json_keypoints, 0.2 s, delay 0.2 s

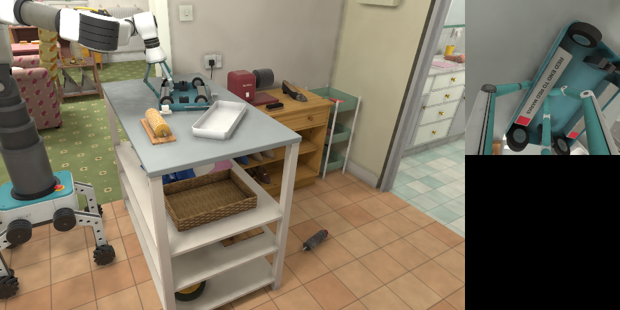R 594 -167 803, 17 -6 -98, 93 -32 18, 32, tips 0 -32 198, 7 16 195, -7 16 195. Base. Camera 220 -1461 1245, 42 77 -49, 88 -47 2
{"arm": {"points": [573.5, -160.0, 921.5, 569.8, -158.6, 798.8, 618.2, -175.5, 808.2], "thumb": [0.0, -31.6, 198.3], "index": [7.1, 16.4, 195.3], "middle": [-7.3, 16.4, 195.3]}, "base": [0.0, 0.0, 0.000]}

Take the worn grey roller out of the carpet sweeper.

{"arm": {"points": [573.5, -146.7, 923.1, 577.4, -148.0, 801.8, 611.7, -161.3, 808.8], "thumb": [0.0, 4.7, 186.5], "index": [-13.9, -7.8, 182.2], "middle": [13.6, -7.8, 182.4]}, "base": [0.0, 0.1, 0.000]}
